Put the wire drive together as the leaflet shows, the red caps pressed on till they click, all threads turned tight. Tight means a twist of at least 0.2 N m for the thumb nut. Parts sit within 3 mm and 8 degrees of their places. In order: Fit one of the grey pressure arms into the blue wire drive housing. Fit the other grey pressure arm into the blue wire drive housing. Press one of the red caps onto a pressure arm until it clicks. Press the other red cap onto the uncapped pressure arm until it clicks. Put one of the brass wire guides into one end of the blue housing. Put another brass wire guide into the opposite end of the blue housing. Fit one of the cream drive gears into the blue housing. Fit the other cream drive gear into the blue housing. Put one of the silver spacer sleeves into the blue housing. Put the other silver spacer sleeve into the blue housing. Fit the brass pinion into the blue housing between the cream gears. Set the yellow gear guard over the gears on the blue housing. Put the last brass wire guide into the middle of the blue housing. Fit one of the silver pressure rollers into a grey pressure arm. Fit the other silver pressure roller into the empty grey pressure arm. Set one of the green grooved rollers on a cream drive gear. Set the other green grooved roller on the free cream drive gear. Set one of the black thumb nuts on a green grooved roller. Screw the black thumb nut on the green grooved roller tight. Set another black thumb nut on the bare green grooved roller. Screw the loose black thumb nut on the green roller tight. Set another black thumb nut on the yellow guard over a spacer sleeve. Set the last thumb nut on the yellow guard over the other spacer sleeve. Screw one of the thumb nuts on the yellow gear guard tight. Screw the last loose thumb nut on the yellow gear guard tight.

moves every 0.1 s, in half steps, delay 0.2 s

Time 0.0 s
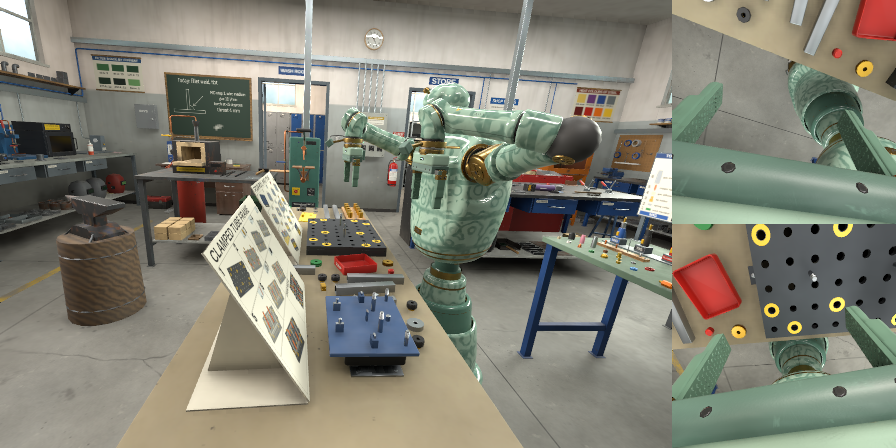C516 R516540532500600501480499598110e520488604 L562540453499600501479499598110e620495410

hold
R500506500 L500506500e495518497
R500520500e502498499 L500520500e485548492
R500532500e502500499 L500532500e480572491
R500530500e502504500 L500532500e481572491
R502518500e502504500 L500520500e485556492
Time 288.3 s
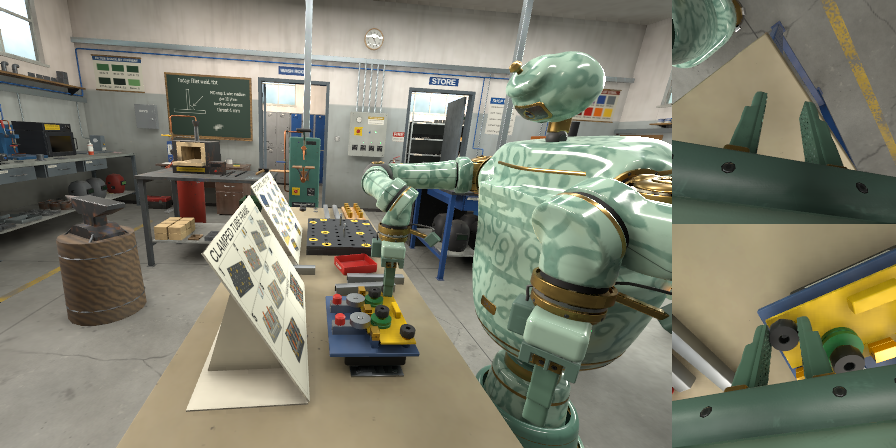C516 R534584410500600500476500403026e533527483 L561572320499600500432500426033e619521276

R500500502500624500500
R500500502500624500500
R500500502500626498500
R501500502500608498510
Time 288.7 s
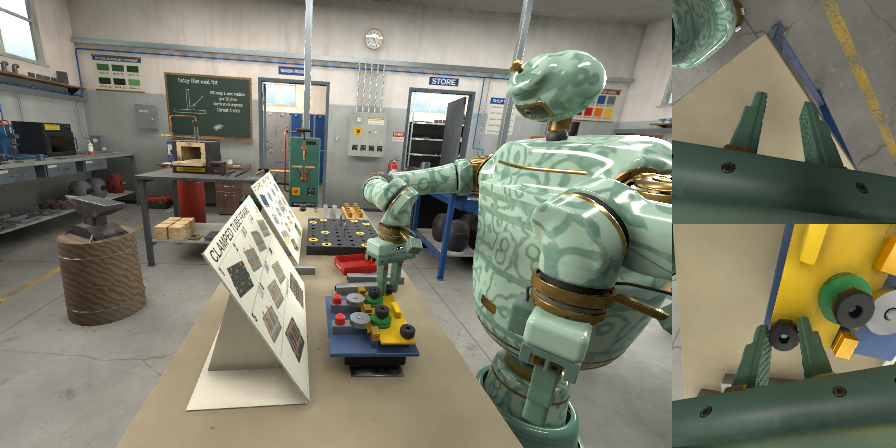C516 R534584410500600500415500447026e534535483 L561572320499600501432500426033e619520276

R501500502500526500509
R501500502500434500500
R500500500500386500500e493472504
R500500498500376500500
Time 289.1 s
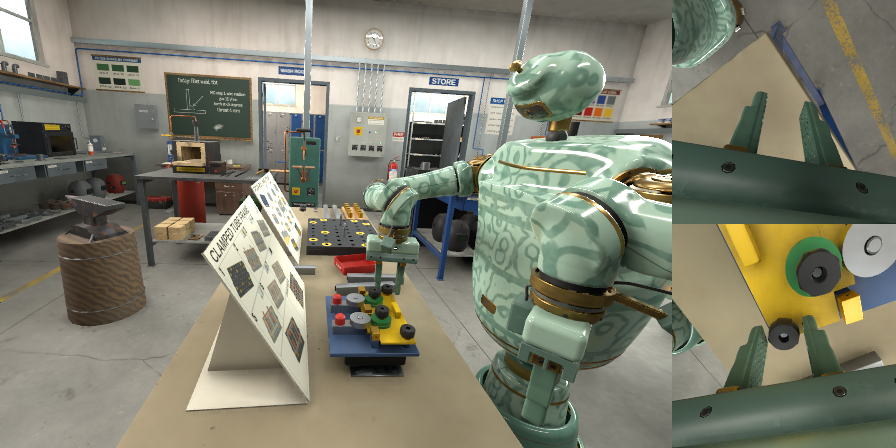C516 R534585410499600500400499500035e535541482 L561572320499600500432500426033e619520276

R502500500500376500500
R502498500498374500500
R502498500498376500500
R500498500500376502500
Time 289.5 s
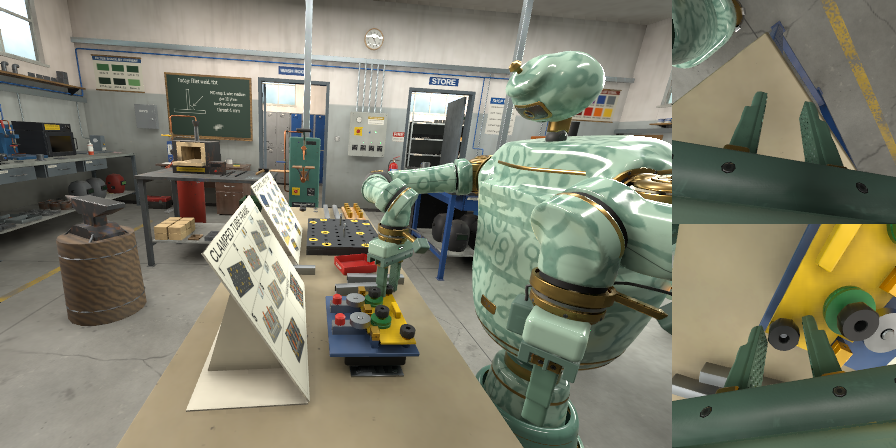C516 R534585410500600500437500422035e534534483 L561572320499600500432500426033e619520276

R500498500500374502500
R500498498500376500500
R500498500500376500500
R500498500500376502500
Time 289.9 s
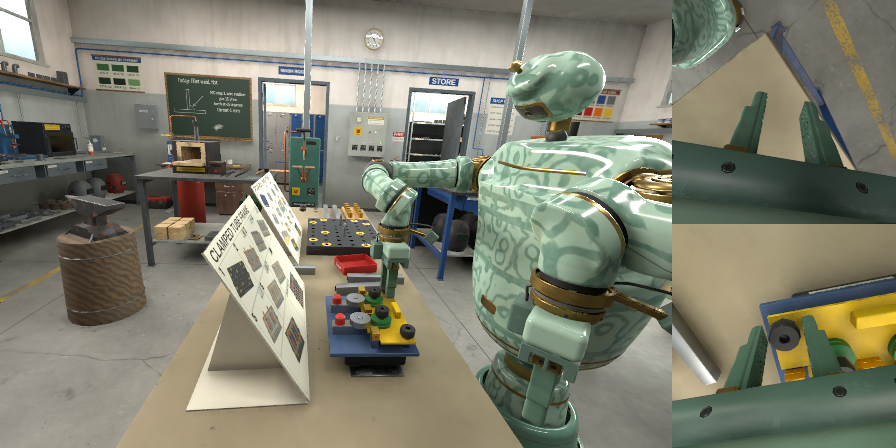C516 R534585410500600500521500402035e533526483 L561572320499600500432500426033e619520276

R502498500498376501500
R502498500500374500500
R500498500500376500500
R500498500500376502500
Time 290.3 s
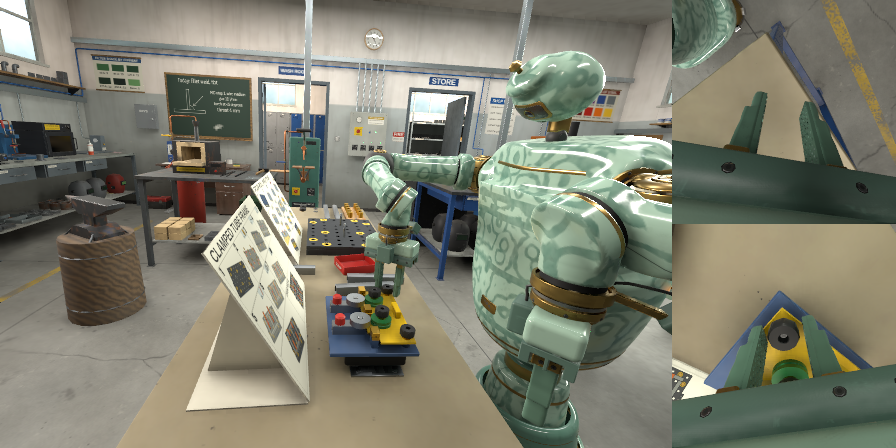C516 R534585410500600500590500456035e533519482 L561572320499600500432500426033e619520276

R500498500498376501500e501484496
R502498500500384500500
R500498502500426500500
R500500500500472500500
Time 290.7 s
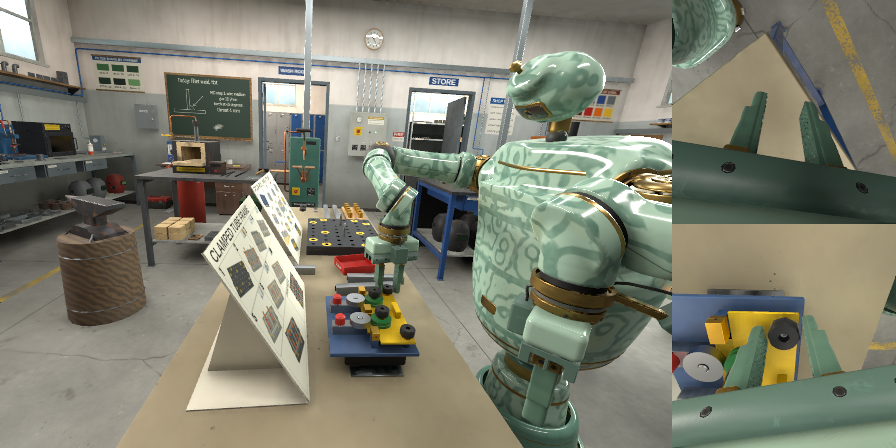C516 R534585410500600500591500542035e533513481 L561572320499600500432500426033e619521276

R502500500
R502500500500500500500
R500498500500508500465
R500498500500546500500
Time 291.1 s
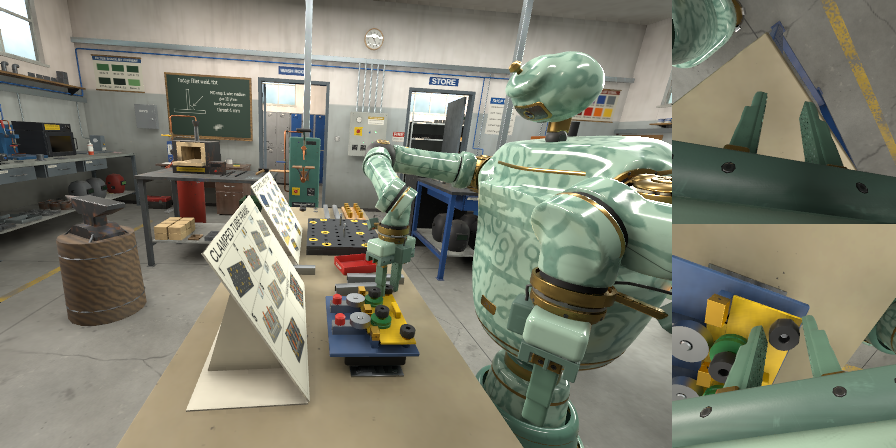C516 R534585410500600500579500561035e533512480 L561572320499600500432500426033e619521276

R502500500500586500500
R500500500500608500500
R500500500500612500500
R500500500500612498500
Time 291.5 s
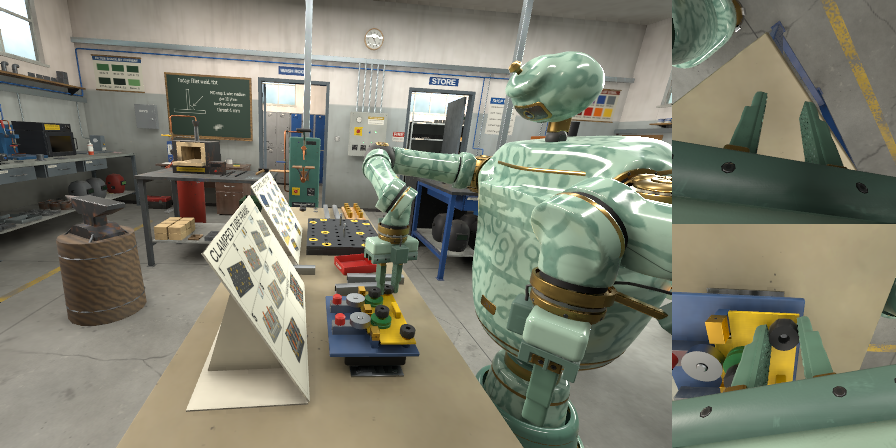C516 R534585410500600500594500534026e533513481 L561572320499600500432500426033e619521276

R500500500500614498500
R500500500500614498500
R500500500499612498500
R500500500499612498500
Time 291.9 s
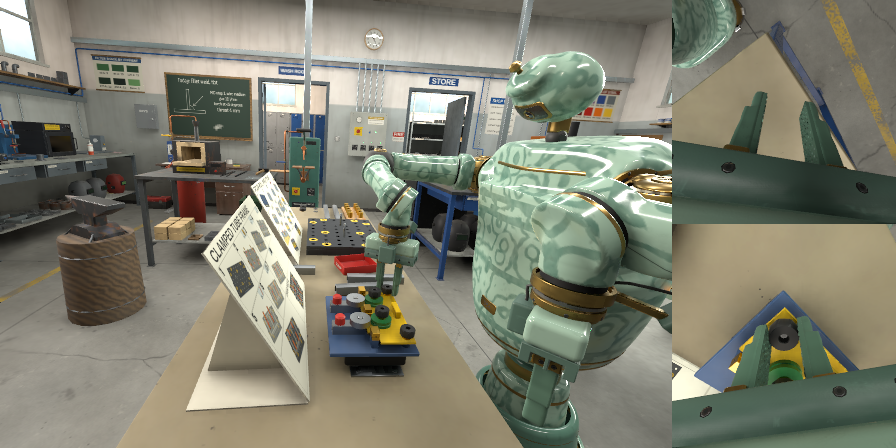C516 R534585410499600500585501447026e532518482 L561572320499600500432500426033e619521276

R500500500499612498500
R500500500499612498500
R500500500499614498500e503540505
R500500500499612498500
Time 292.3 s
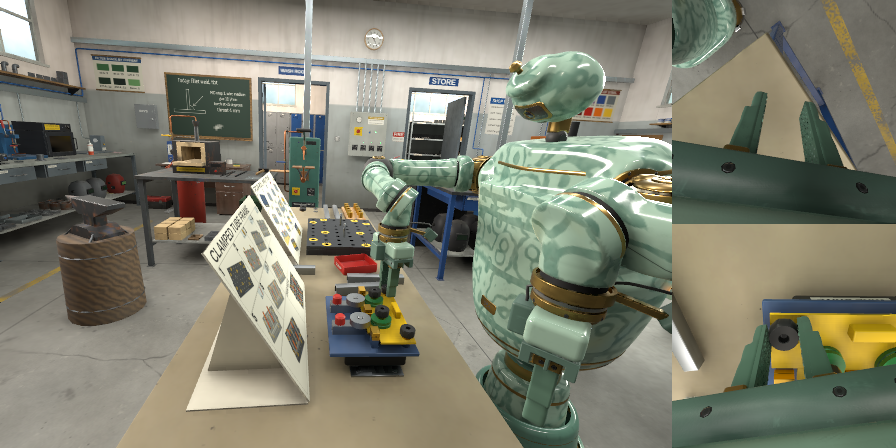C516 R534585410499600500530501405026e533523482 L561572320499600500432500426033e619521276

R500500500498614500500
R502500500500614500500
R502500500500614500500
R502500500500616498500
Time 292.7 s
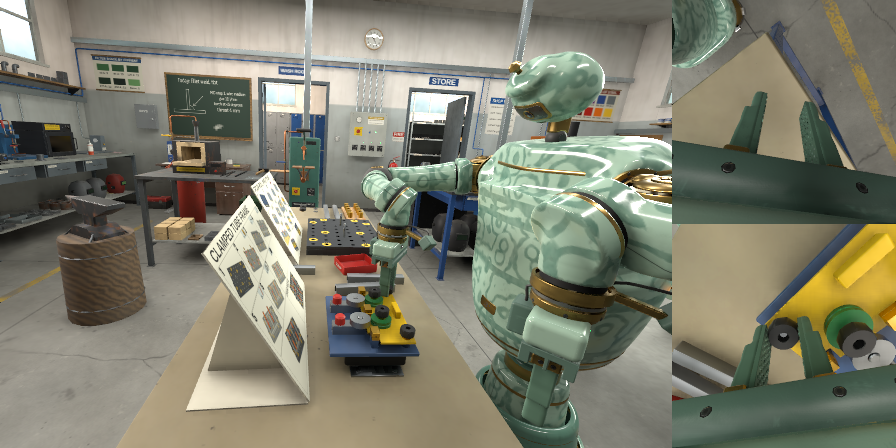C516 R534585410500600500444500417026e533531483 L561572320499600500432500426033e619521276

R502500500500608498500
R502502500500570500500
R502502500500528500500
hold
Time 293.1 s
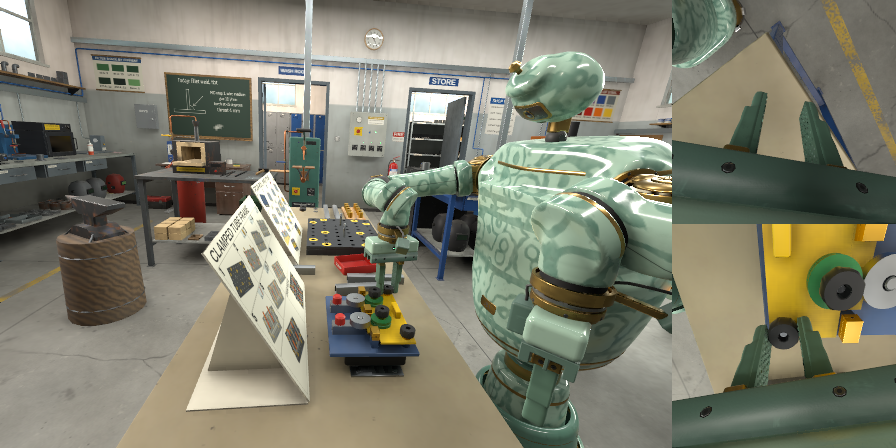C516 R534585410500600500402500479026e534537483 L561572320499600500432500426033e619521276

hold
R502502500500546500500
R502502500500582500500
R500502500500568500500
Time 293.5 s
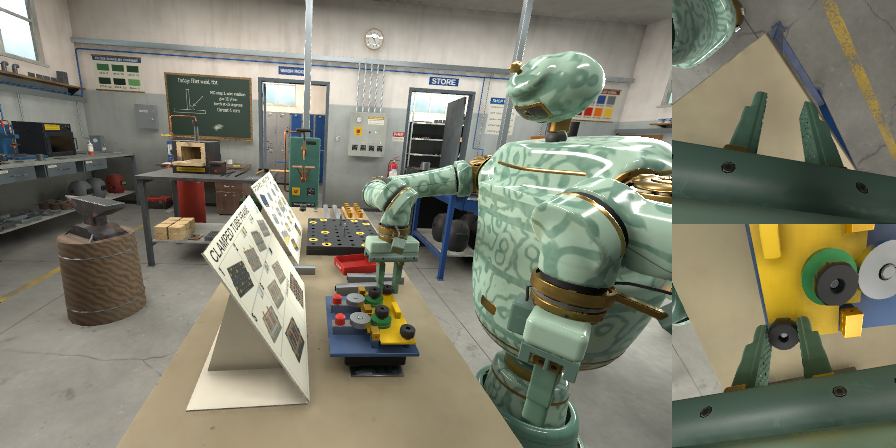C516 R534585410500600500401500485026e534538482 L561572320499600500432500426033e619521276

R500500500500528498500
hold
hold
R500500500500500500510
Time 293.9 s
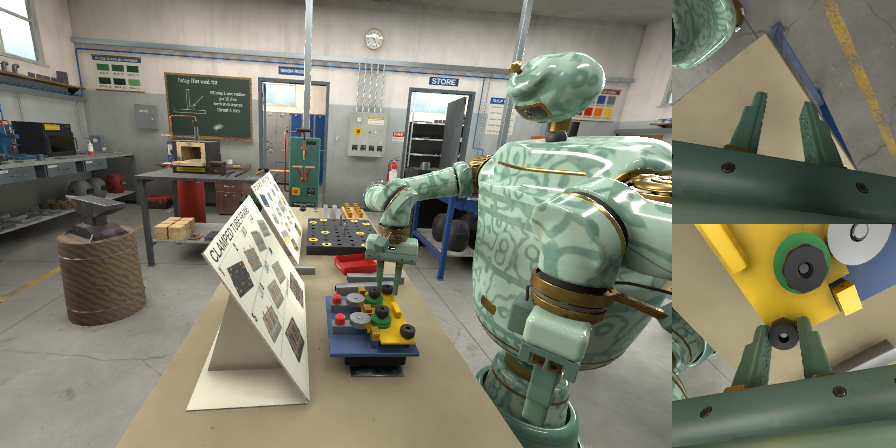C516 R534585410500600500403500523026e535542482 L561572320499600500432500426033e619521276

R500500500500500500507
hold
R502500500
R502496500
R502478500
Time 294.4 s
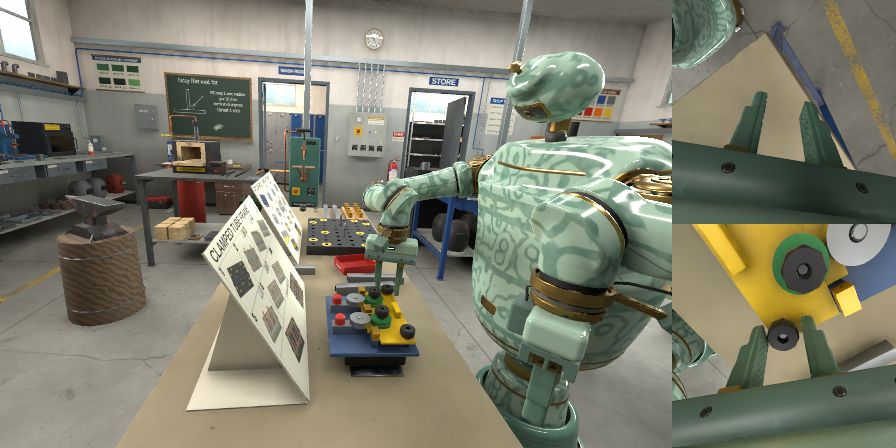C516 R534585410500600500403500523033e535542482 L561572320499600500432500426033e619521276

R501456502
R502432509500496500500
R505420522500488500500
R514430555500476500500
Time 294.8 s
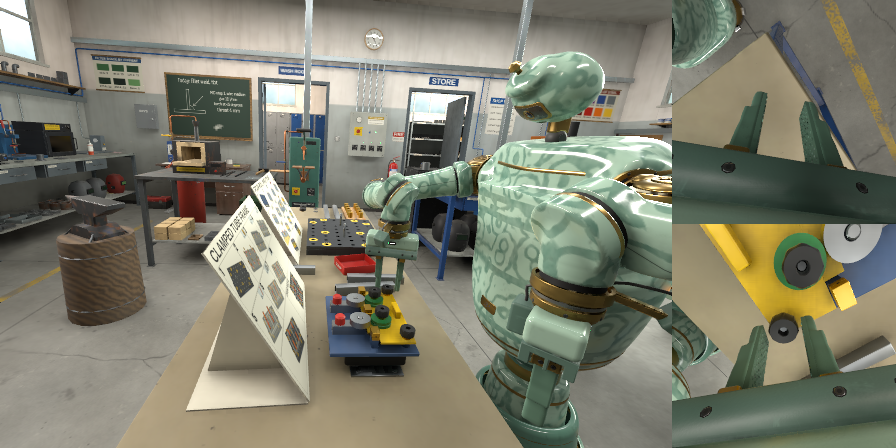C516 R534581410500600500403500523033e535539482 L561572320499600500432500426033e619521276

R524454590500466500500
R529484612500462500500e528492607
R531504612500462498500
R523522584500472498500
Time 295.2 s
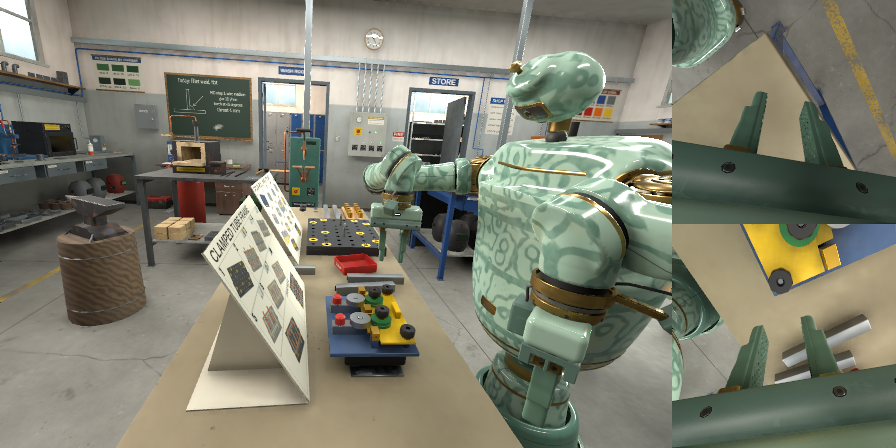C516 R537567421499600500400499508033e534530492 L561572320499600501432500426033e619521276

R514530551502484499500
R507522522502492499500
hold
hold
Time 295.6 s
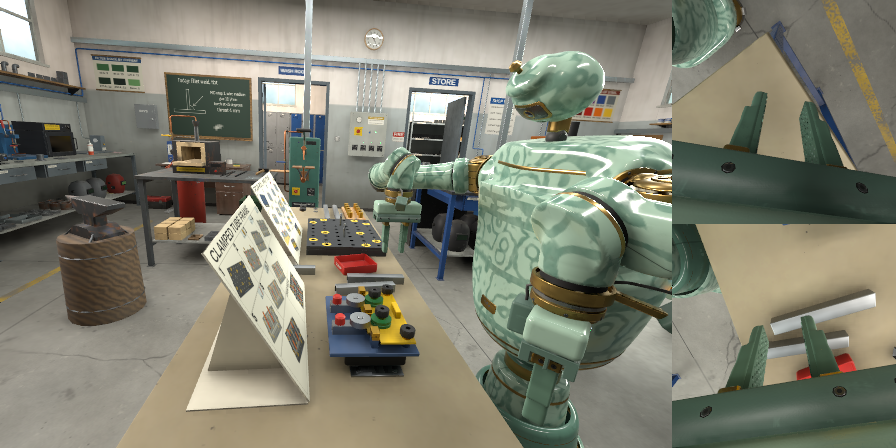C516 R541570438500600499401500488033e541531509 L561572320499600500432500426033e619520276

hold
hold
hold
hold
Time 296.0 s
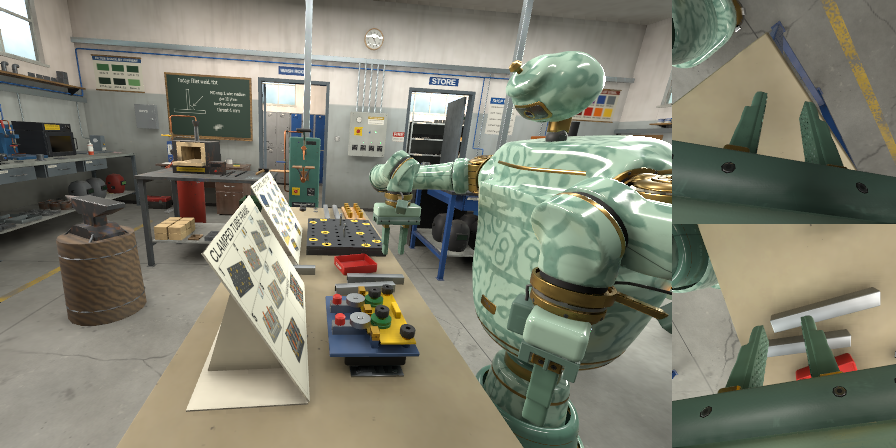C516 R541571439500600500401500486033e542532510 L561572320499600500432500426033e619520276

hold
hold
hold
hold
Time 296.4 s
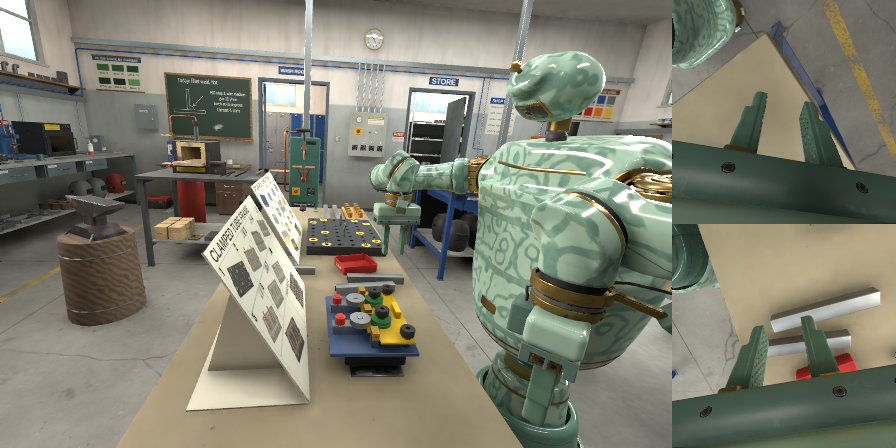C516 R541571439500600500401500487033e542532510 L561572320499600500432500426033e619520276

done
